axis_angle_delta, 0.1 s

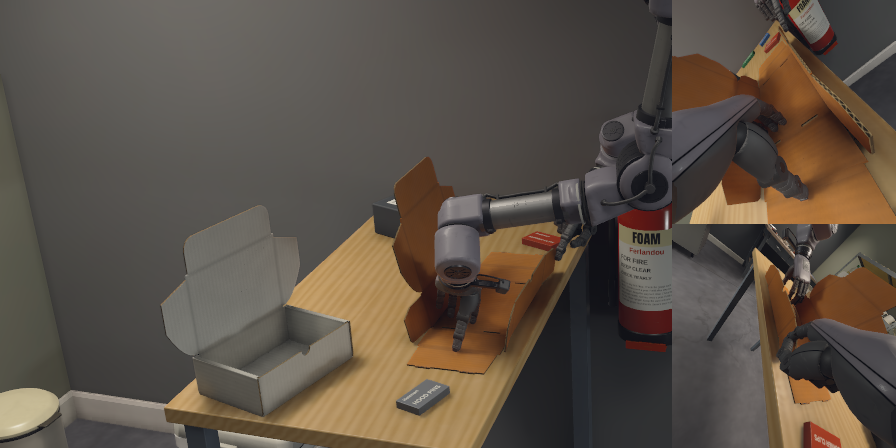R 212 -209 885, 21 5 -98, 63 76 17, 0, tips 33 78 95, 26 110 122, 5 40 64, -11 37 59, -27 36 55. L 404 118 866, 19 -3 -98, 5 100 -2, 91, tips 14 6 124, 25 -100 125, 5 -99 125, -16 -100 122, -38 -96 106. Base. Camera 166 1709 1665, 26 -91 -34, -97 -23 -11

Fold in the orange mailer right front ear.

right position: 3.7 -0.5 0.6; rotation: 0.59 0.81 0.07 2.6; thumb: 0.0 0.0 0.0; index: 0.0 0.0 0.0; middle: 0.0 0.0 0.0; ring: 0.0 0.0 0.0; little: 0.0 0.0 0.0
left position: -0.5 0.0 -1.5; rotation: 0.78 0.23 -0.58 0.5; gripper: 8.7; thumb: 0.1 -0.3 0.0; index: 0.0 0.2 0.1; middle: 0.0 0.1 0.0; ring: 0.0 0.0 0.0; little: 0.0 -0.1 -0.1
base: 0.0 0.0 0.0
